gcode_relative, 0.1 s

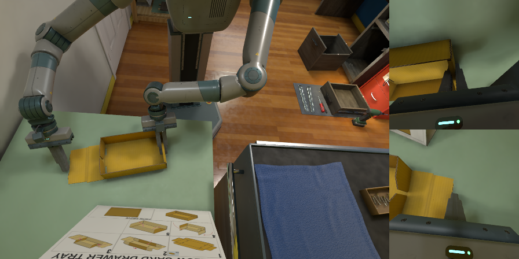R 538 -624 796, 49 0 -87, 2 -100 1, 0. L 533 -241 801, 49 1 -87, -1 100 1, 9. Base. Camera 872 -250 1583, -47 18 -87, 20 97 9

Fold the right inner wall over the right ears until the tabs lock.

T1 G91 G1 X-0.4 Y0.6 Z4.1
T2 G91 G1 X0.0 Y0.0 Z0.0 A0.0 B0.0 C0.0 S0.1
